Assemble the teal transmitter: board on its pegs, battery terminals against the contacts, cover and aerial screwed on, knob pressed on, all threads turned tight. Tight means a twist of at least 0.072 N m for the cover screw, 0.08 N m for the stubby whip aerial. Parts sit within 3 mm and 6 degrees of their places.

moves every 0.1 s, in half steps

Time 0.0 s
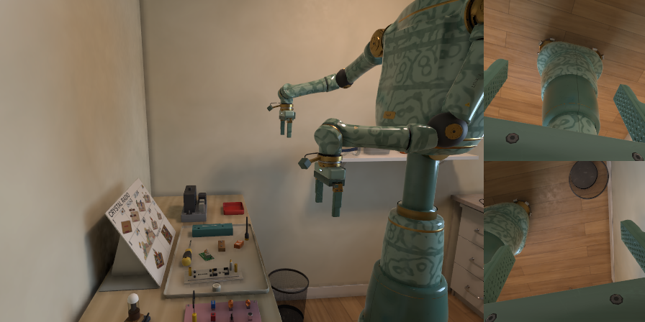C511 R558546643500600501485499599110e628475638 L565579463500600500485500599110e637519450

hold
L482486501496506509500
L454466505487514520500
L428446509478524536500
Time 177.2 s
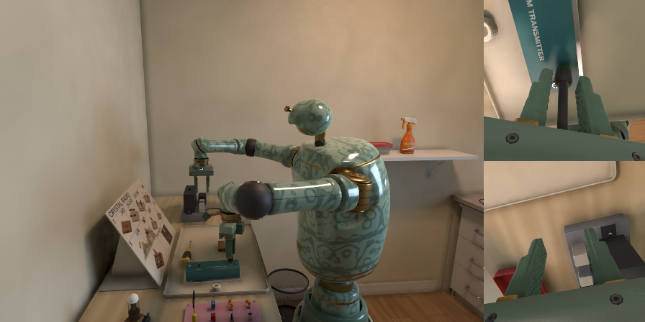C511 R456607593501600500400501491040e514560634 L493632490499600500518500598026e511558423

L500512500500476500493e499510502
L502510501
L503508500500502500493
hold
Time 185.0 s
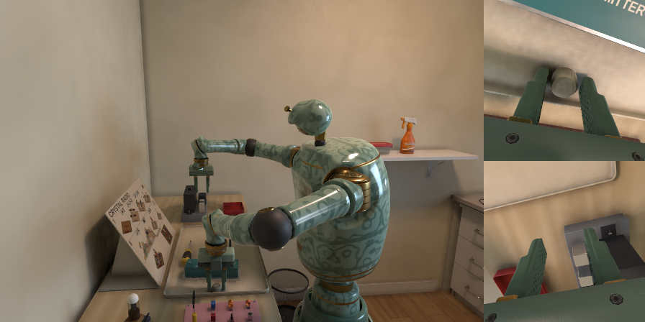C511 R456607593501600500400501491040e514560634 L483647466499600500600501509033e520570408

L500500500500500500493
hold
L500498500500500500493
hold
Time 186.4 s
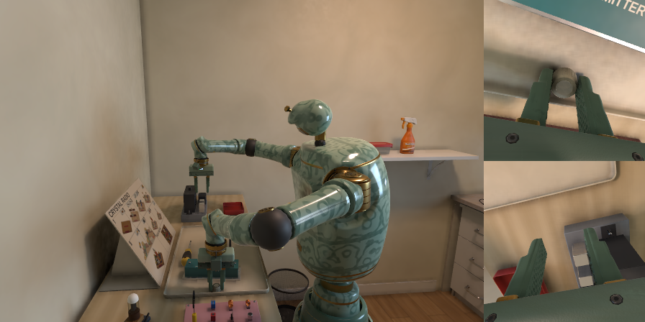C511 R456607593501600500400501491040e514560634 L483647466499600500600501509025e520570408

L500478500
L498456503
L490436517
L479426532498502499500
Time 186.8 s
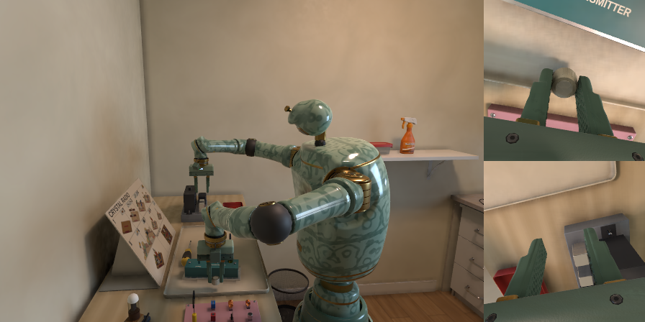C511 R456607593501600500400501491040e514560634 L482639468499600500600501509025e519565409

L464434548498504499500
L453454563
L446476572500504500500
L448492573502504501500
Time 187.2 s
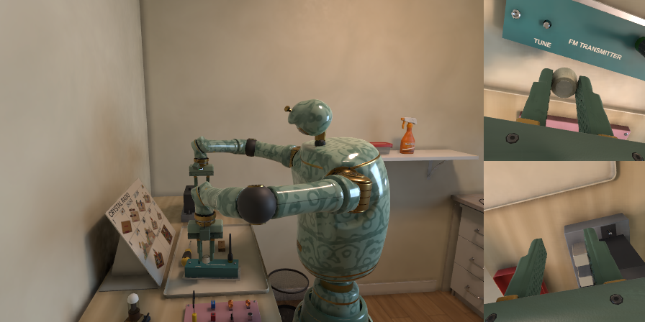C511 R456607593501600500400501492040e514560634 L474629478500600499600500507025e511560422

L461508556
L475516534502502501500
L486512515
hold
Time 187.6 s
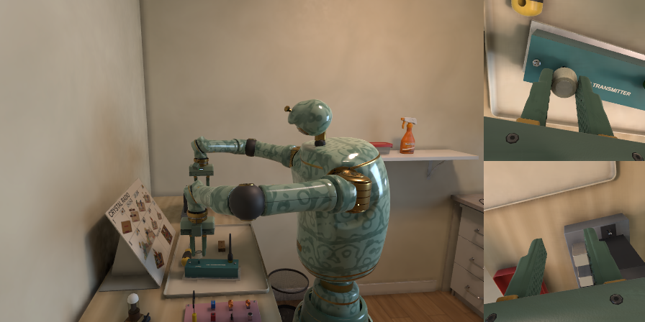C511 R456607593501600500400501491040e514560634 L465631489500600500600500504025e507563431

hold
L503500500
hold
hold
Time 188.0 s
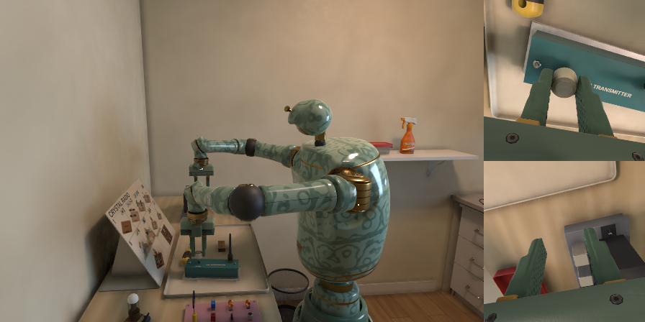C511 R456607593501600500400501491040e514560634 L465631489499600500600501504025e507563431

L502506497
L502512497
L502514497
L501514498
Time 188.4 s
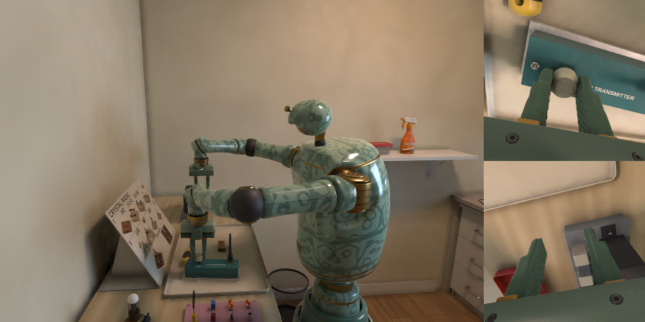C511 R456607593501600500400501492040e514560634 L466634488500600500600500504025e507564431

L503514500
L502514501
L502510501
hold
L501502498
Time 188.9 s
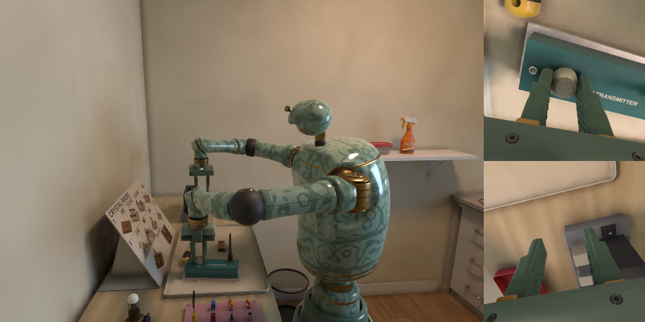C511 R456607593501600500400501492040e514560634 L466636489499600500600501504025e507566431

hold
L501502498500500500510
L501502498500500500509
hold
hold
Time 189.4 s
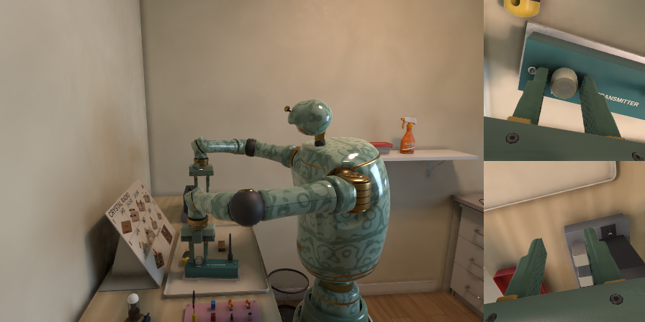C511 R456607593501600500400501491040e514560634 L466637488499600500600501504034e507566431

L502496501
L500488500
L500478500
L501474498
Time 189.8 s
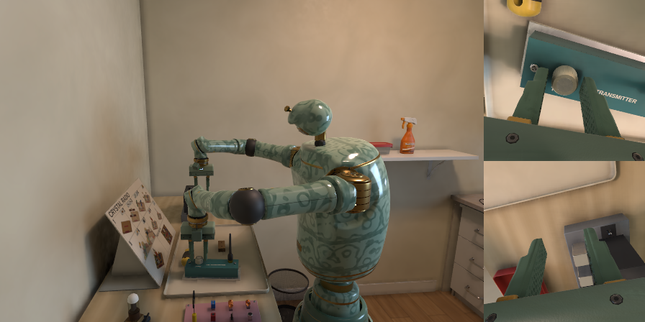C511 R456607593501600500400501491040e514560634 L466634488499600500600501504034e507565431

L503476500
L502484501
hold
hold
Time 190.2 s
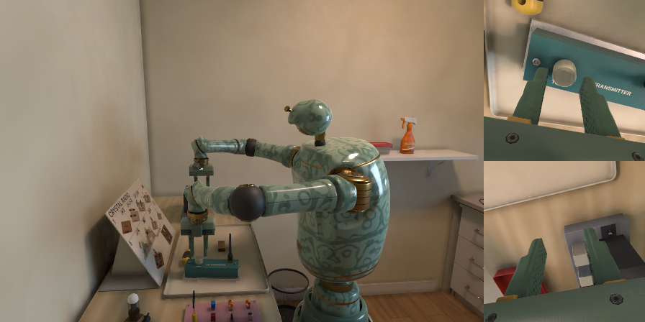C511 R456607593501600500400501492040e514560634 L466631488499600500600501504034e507563430

L500500500500500500493
hold
L503500500500500500493
hold
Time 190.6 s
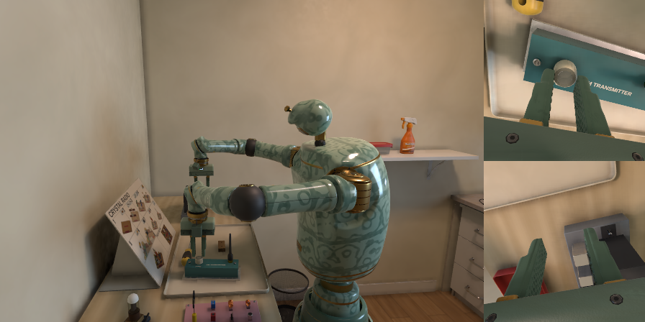C511 R456607593501600500400501491040e514560634 L466631488499600500600501504022e507563430

L501498498500500500493
L500498500
L500498500499500502494
hold
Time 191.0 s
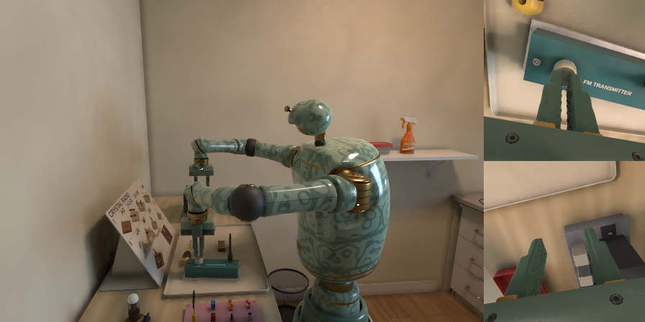C511 R456607593501600500400501491040e514560634 L466631488499600500600501504007e507563430

L502500501500500500500
L502510501
L501520498
L501524498
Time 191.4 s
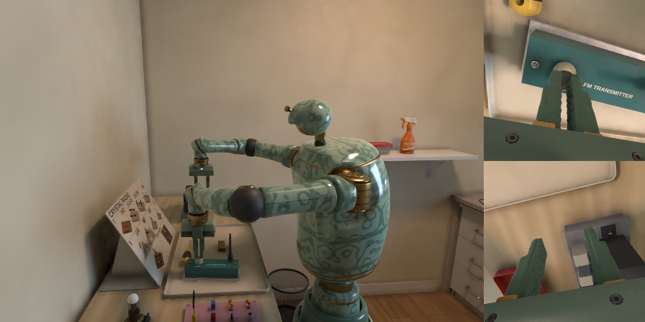C511 R456607593501600500400501491040e514560634 L466633489499600500600501504007e507564431

L501524498
L501526498
hold
hold
hold
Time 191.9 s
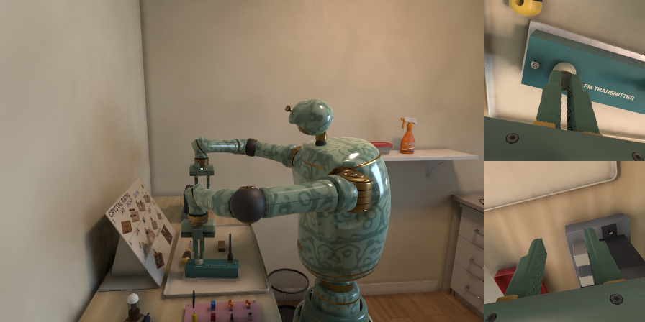C511 R456607593500600500400500491040e514560634 L466633489499600500600501504007e507564431

L501504498
L504484498
L515454494
L528426486
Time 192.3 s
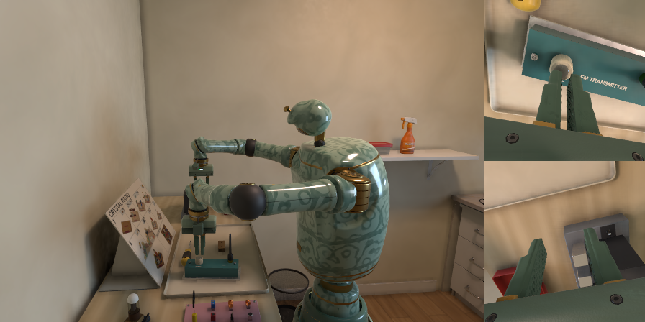C511 R455608593501600500400501491040e514560634 L467629488499600500600501504007e508561429

L543424479e521440466
L552430474500500500533
L556434472
L556436472
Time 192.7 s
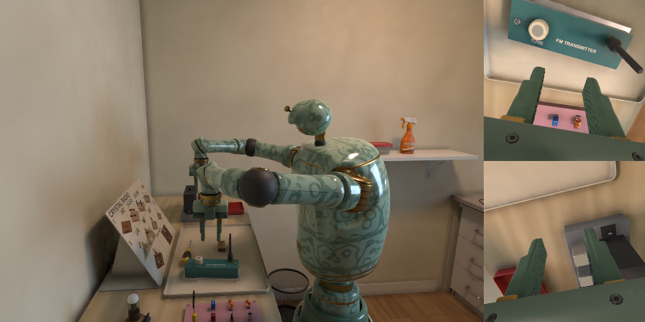C511 R456607593501600500400501492040e514560634 L479612482498600500600502504040e513550420

L547446477500500497500
L533462482
L519480492
L508492496
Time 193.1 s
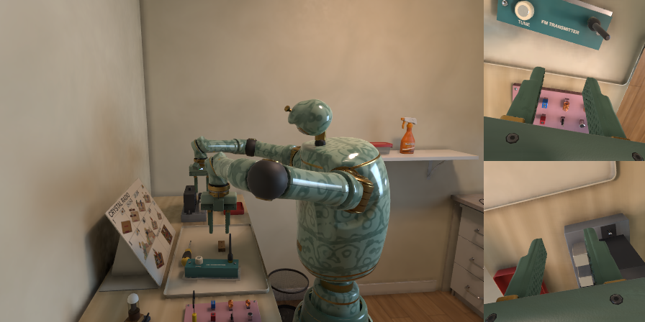C511 R456607593501600500400501492040e514560634 L484605479499600500600501504040e518544415

hold
hold
L500500500
hold
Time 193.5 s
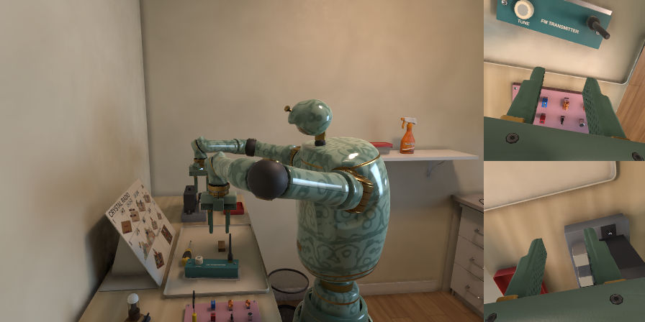C511 R456607593501600500400501491040e514560634 L485605479499600500600501504040e518543415

hold
hold
hold
hold
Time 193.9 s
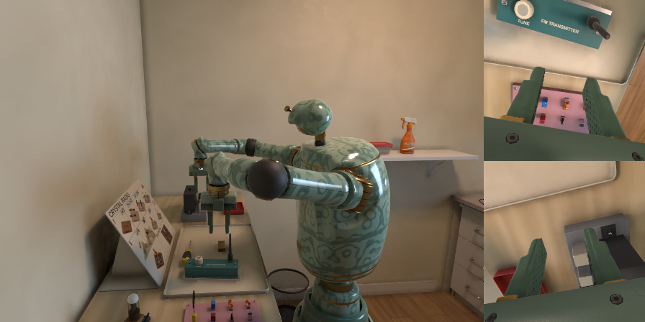C511 R456607593501600500400501491040e514560634 L485605479499600500600501504040e518543415

done
